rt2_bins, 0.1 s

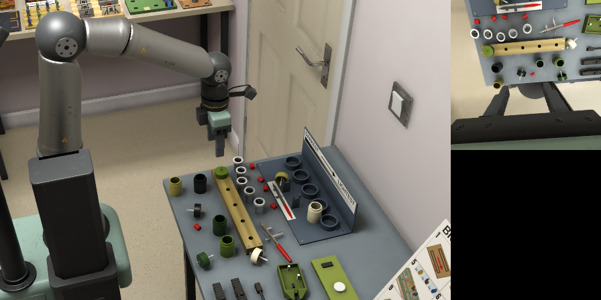R 77 -376 267, 0 0 -100, -100 0 0, 58. Base. Camera -1084 -27 1241, 74 -24 -63, -30 -95 1

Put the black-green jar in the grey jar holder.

0 138 129 113 128 128 128 141 128 128 128
